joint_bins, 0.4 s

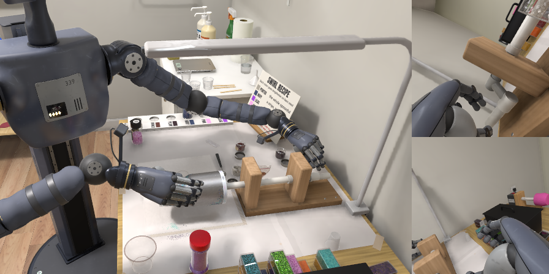R joints 55 23 -70 112 19 -42 103, 502 144 240, 2 86 -51, 97 10 21, 61, tips 15 9 125, 21 84 125, 4 85 125, -13 85 122, -28 87 109. L joints 6 48 21 60 113 -41 -102, 563 649 84, 69 20 -70, -71 39 -59, 34, tips 15 -22 124, 24 -71 125, 7 -71 125, -10 -41 66, -21 -39 60. Torso joints 661. Base. Camera 1021 -251 811, -63 54 -56, 64 77 3

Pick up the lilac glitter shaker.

128 128 128 128 128 127 128 161 128 128 128 128 128 128 128 128 128 128 128 128 128 128 128 126 129 127 130 130 130 129 95 128 130 128 128 126 129 128 130 127 128 128 128 128 128 128 127 128 128 128
